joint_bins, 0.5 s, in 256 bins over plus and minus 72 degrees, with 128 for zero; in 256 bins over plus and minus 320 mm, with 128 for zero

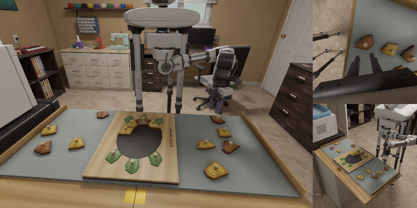R joints -93 99 79 125 76 94 41, 576 183 83, 0 -1 -100, 97 26 0, 29. Torso joints 511. Base. Camera 1147 -193 449, -86 14 -48, 16 99 1

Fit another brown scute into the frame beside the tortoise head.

125 127 131 125 130 127 119 68 128 128 128 128
